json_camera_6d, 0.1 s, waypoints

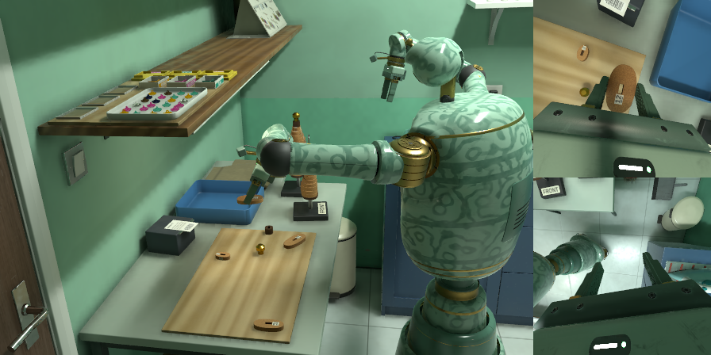R 460 -307 2059, -18 94 28, -8 -29 95, 70. L -54 59 1671, -41 82 39, 12 -38 92, 47. Base. Camera 843, -5 -92 -38
{"right": {"position": [0.460, -0.307, 2.059], "rotation": [-0.980, -0.154, -0.127, -0.077, -0.293, 0.953], "gripper": 0.070}, "left": {"position": [-0.054, 0.059, 1.671], "rotation": [-0.903, -0.426, -0.059, 0.119, -0.379, 0.918], "gripper": 0.047}, "base": [0.000, 0.000, 0.000]}

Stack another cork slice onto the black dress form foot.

{"right": {"position": [0.461, -0.307, 2.058], "rotation": [-0.980, -0.153, -0.126, -0.076, -0.295, 0.952], "gripper": 0.070}, "left": {"position": [-0.010, -0.015, 1.691], "rotation": [-0.800, -0.543, 0.254, 0.491, -0.350, 0.798], "gripper": 0.042}, "base": [0.000, 0.000, 0.000]}
